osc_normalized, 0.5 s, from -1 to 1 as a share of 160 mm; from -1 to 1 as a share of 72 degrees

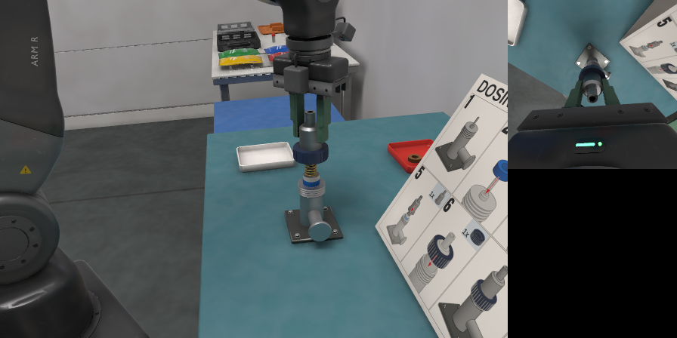R 505 -118 186, 0 0 -100, 13 -99 0, 36. Camera 16 -578 461, 56 70 -45, 76 -65 -7

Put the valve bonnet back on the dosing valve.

[0.003, 0.004, -0.235, 0.000, 0.000, 0.000, 1.00]
